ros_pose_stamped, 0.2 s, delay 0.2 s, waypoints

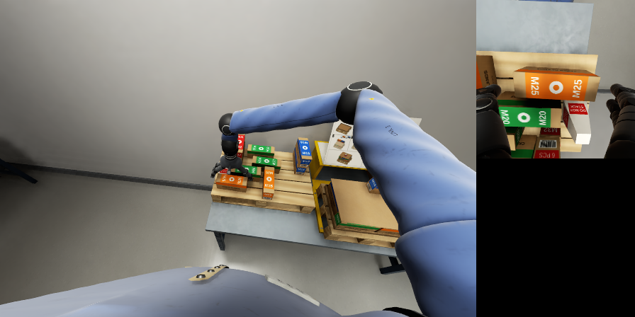R 643 155 209, 0 0 -100, -4 100 0, 152, tips 0 -108 166, 15 106 168, -15 106 168. Base. Camera 134 13 994, 63 13 -77, 20 -98 0
pose: {position: {x: 0.6428, y: 0.1548, z: 0.2086}, orientation: {x: -0.020, y: 1.000, z: 0.000, w: 0.002}}
gripper: {position: 0.1523}
thumb: {thumb_x: 0.0000, thumb_y: -0.1078, thumb_z: 0.1663}
index: {index_x: 0.0152, index_y: 0.1063, index_z: 0.1680}
middle: {middle_x: -0.0152, middle_y: 0.1065, middle_z: 0.1678}
base: {forward: 0.0000, left: 0.0000, turn_left: 0.000}

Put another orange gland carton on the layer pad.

pose: {position: {x: 0.6428, y: 0.1548, z: 0.1706}, orientation: {x: -0.020, y: 1.000, z: 0.001, w: 0.003}}
thumb: {thumb_x: 0.0000, thumb_y: -0.1084, thumb_z: 0.1668}
index: {index_x: 0.0152, index_y: 0.1056, index_z: 0.1677}
middle: {middle_x: -0.0152, middle_y: 0.1064, middle_z: 0.1679}
base: {forward: 0.0000, left: 0.0006, turn_left: 0.000}
